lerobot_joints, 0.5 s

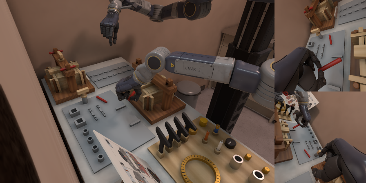R joints 85 77 -68 89 110 -76 -45, 468 -369 240, 15 15 -98, 68 70 21, 21, tips 15 22 124, 15 72 125, 6 43 74, -10 40 66, -22 39 60. L joints 14 80 -91 73 75 -50 10, 554 -69 110, -1 -1 -100, -62 79 0, 1, tips 18 -34 106, 19 -56 108, 6 -44 67, -9 -41 60, -21 -40 55. Torso joints 585. Base. Camera 808 403 549, -43 -68 -59, -85 53 0
{"right_j1.pos": 84.6, "right_j2.pos": 76.5, "right_j3.pos": -67.9, "right_j4.pos": 88.6, "right_j5.pos": 109.7, "right_j6.pos": -75.6, "right_j7.pos": -44.8, "right_grip.pos": 22, "right_thumb_x.pos": 15.4, "right_thumb_y.pos": 21.7, "right_thumb_z.pos": 124.3, "right_index_x.pos": 15.1, "right_index_y.pos": 72.1, "right_index_z.pos": 125.0, "right_middle_x.pos": 6.5, "right_middle_y.pos": 43.4, "right_middle_z.pos": 74.0, "right_ring_x.pos": -9.8, "right_ring_y.pos": 40.3, "right_ring_z.pos": 65.7, "right_little_x.pos": -21.7, "right_little_y.pos": 38.9, "right_little_z.pos": 59.5, "left_j1.pos": 14.1, "left_j2.pos": 80.2, "left_j3.pos": -90.7, "left_j4.pos": 73.5, "left_j5.pos": 75.4, "left_j6.pos": -49.9, "left_j7.pos": 10.3, "left_grip.pos": 1, "left_thumb_x.pos": 18.0, "left_thumb_y.pos": -34.1, "left_thumb_z.pos": 106.2, "left_index_x.pos": 18.6, "left_index_y.pos": -55.9, "left_index_z.pos": 108.4, "left_middle_x.pos": 6.3, "left_middle_y.pos": -43.6, "left_middle_z.pos": 67.3, "left_ring_x.pos": -9.5, "left_ring_y.pos": -40.8, "left_ring_z.pos": 60.5, "left_little_x.pos": -21.3, "left_little_y.pos": -39.9, "left_little_z.pos": 54.7, "t1.pos": 584.6, "forward.pos": 0.0, "left.pos": 0.0, "turn_left.pos": 0.0}

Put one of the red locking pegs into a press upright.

{"right_j1.pos": 84.5, "right_j2.pos": 76.5, "right_j3.pos": -67.9, "right_j4.pos": 88.6, "right_j5.pos": 109.6, "right_j6.pos": -75.6, "right_j7.pos": -44.9, "right_grip.pos": 22, "right_thumb_x.pos": 15.3, "right_thumb_y.pos": 21.8, "right_thumb_z.pos": 124.3, "right_index_x.pos": 15.5, "right_index_y.pos": 71.9, "right_index_z.pos": 125.5, "right_middle_x.pos": 6.1, "right_middle_y.pos": 43.5, "right_middle_z.pos": 74.0, "right_ring_x.pos": -9.9, "right_ring_y.pos": 40.3, "right_ring_z.pos": 65.8, "right_little_x.pos": -21.5, "right_little_y.pos": 38.9, "right_little_z.pos": 59.6, "left_j1.pos": 23.7, "left_j2.pos": 80.8, "left_j3.pos": -83.7, "left_j4.pos": 82.8, "left_j5.pos": 92.3, "left_j6.pos": -60.1, "left_j7.pos": -17.7, "left_grip.pos": 0, "left_thumb_x.pos": 18.1, "left_thumb_y.pos": -35.4, "left_thumb_z.pos": 105.1, "left_index_x.pos": 19.3, "left_index_y.pos": -53.3, "left_index_z.pos": 106.9, "left_middle_x.pos": 6.2, "left_middle_y.pos": -43.6, "left_middle_z.pos": 68.0, "left_ring_x.pos": -9.6, "left_ring_y.pos": -40.5, "left_ring_z.pos": 60.7, "left_little_x.pos": -21.0, "left_little_y.pos": -39.4, "left_little_z.pos": 55.3, "t1.pos": 584.8, "forward.pos": 0.1, "left.pos": 0.1, "turn_left.pos": 0.0}
